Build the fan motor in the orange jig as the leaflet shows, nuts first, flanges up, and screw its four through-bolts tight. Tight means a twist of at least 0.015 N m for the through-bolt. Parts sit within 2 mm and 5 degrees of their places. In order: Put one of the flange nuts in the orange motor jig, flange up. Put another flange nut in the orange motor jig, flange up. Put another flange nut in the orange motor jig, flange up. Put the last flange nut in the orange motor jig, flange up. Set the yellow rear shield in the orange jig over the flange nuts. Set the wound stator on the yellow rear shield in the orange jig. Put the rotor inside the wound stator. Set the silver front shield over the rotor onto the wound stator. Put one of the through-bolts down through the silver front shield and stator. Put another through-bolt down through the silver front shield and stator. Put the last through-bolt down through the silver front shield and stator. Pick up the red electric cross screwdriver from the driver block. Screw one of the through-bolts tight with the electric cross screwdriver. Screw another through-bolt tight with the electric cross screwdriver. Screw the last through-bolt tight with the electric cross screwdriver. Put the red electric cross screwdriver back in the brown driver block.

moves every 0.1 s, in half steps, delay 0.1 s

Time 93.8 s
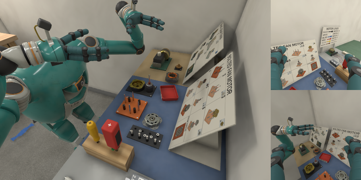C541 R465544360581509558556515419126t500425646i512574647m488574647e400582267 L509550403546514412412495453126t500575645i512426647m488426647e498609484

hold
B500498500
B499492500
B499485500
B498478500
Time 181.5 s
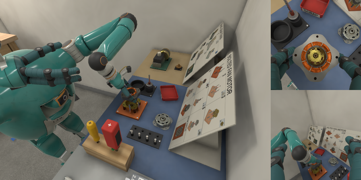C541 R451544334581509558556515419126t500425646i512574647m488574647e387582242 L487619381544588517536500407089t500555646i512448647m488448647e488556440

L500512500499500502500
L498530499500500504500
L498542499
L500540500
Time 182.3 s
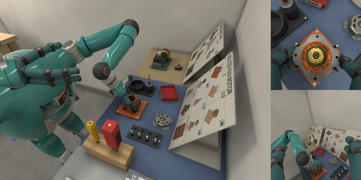C541 R451544334581509558556515419126t500425646i512574647m488574647e387582242 L487632380542589517536500407089t500555646i512448647m488448647e490563438

hold
L500500500t500472498i500524498m500524498
Lt500490500i500508500m500508500
Lt500501500i500499500m500499500
Lt500502500i500498500m500498500
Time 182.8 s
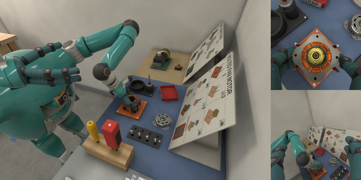C541 R451544334581509558556515419126t500425646i512574647m488574647e387582242 L487632380542589516536500407093t500557645i512447647m488447647e490563438

Lt500503500i500497500m500497500
Lt500503500i500496500m500496500
Lt500508500i500491500m500491500
Lt500505500i500494500m500494500
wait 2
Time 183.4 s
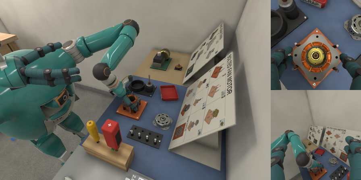C541 R451544334581509558556515419126t500425646i512574647m488574647e387582242 L487631380542589517536500407108t500563645i512439647m488439647e490563438

Lt500499500
hold
L500498500
L500490500
L500482500
L500482500e495482504
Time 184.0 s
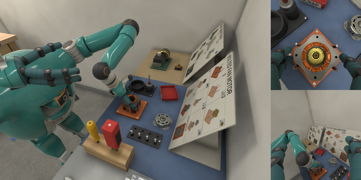C541 R451544334581509558556515419126t500425646i512574647m488574647e387582242 L487630380542589517536500407107t500563645i512439647m488439647e490562438

L500486500
L500490500
hold
hold
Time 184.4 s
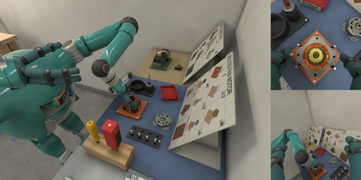C541 R451544334581509558556515419126t500425646i512574647m488574647e387582242 L487627380542589517536500407107t500563645i512439647m488439647e489560439

hold
L500486500t500491500i500508500m500508500
L500472500500502500500t500488500i500512500m500512500
L501462503498506499500t500489500i500512500m500512500
L504458505497510498500t500493500i500512499m500512499
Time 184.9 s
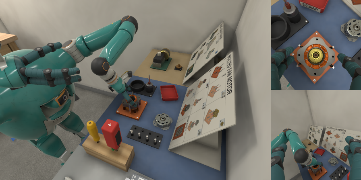C541 R451544334581509558556515419126t500425646i512574647m488574647e387582242 L487623380543589516535500406090t500554645i512447647m488447647e488557440

L504454509496520495500t500496500i500512494m500512494
L506454513494530494500t500496500i500512489m500512489
L511456521493536496500t500494498i500513486m500513486
L516462527492536497500t500492494i500511489m500511489
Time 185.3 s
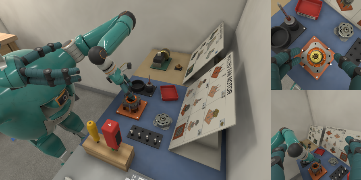C541 R451544334581509558556515419126t500425646i512574647m488574647e387582242 L488614383547588505518496402068t500548645i512463639m488463639e484554452

L521474534490536496500t500491491i500510494m500511494
L524486541490536496500t500489487i500509498m500510498
L525494544492536497500t500489489i500506499m500506499
L526500545491536499500t500491493i500505500m500505500
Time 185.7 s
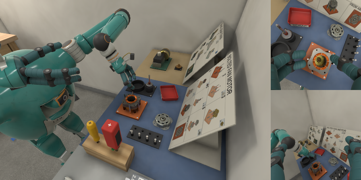C541 R451544334581509558557515419126t500425646i512574647m488574647e387582242 L493609390548586486491489401042t500535634i512475631m488476631e474558475

L526502545489536498500t500493497i500505500m500504500
L526500545489536498500t500495499
L528500546490536501500t500495500
L529500544490536501500
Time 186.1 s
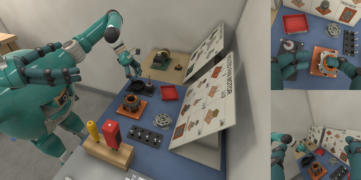C541 R451544334581509558557515419126t500425646i512574647m488574647e387582242 L499609399543584468465483408029t500526629i512480631m488480631e456562493

L529500544490536501500t500493498i500503498m500504498
L528500546490538501500t500498500i500501500m500501500
L531500545492538502500t500496498i500504498m500504498e466514521
L529500544492536502500t500499501i500499501m500498501
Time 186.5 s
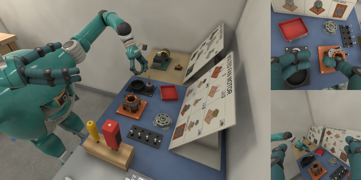C541 R451544334581509558556515419126t500425646i512574647m488574647e387582242 L505609409531582452442476422022t500521628i512482630m488482630e445564500

L530500542492536502500
L529504544491536504500m500498501
L524516536492538505500
L521526530492536505500i500499500
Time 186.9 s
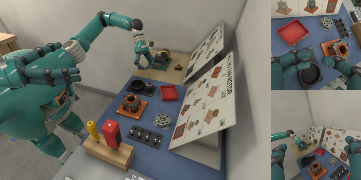C541 R451544334581509558556515419126t500425646i512574647m488574647e387582242 L511609418515579440425469441022t500520629i512482630m488481630e445565500

L516534517493528503500
L508534503496520502500
L501528494499512502500
L501518491500504500500
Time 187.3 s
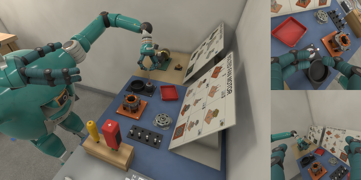C541 R451544334581509558556515419126t500425646i512574647m488574647e387582242 L513615421502577436417465457022t500520629i512481631m488481630e449565498

L500510493
hold
hold
hold
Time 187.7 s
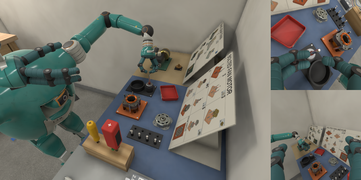C541 R451544334581509558556515419126t500425646i512574647m488574647e387582242 L513618419500577436416465459022t500520629i512481631m488481630e450565497

L499514490
L497528482
L497532479501500498500
L500526481
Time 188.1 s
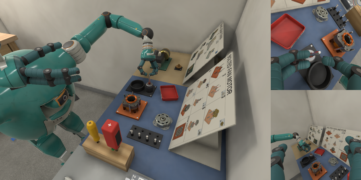C541 R451544334581509558556515419126t500425646i512574647m488574647e387582242 L512622417500577436416466458022t500520629i512481631m488481630e451565497

L500514488
L500504496
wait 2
Lt500495500i500505500m500505500
L500500500
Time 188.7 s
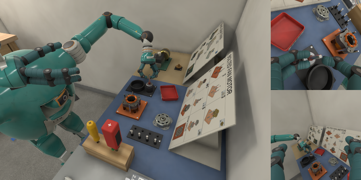C541 R451544334581509558556515419126t500425646i512574647m488574647e387582242 L512624415501577436416466458022t500520629i512481631m488481630e453565496

Li500505500
Lt500497500i500505500m500505500
Lt500497500i500505500m500505500
Lt500497500i500505500m500505500
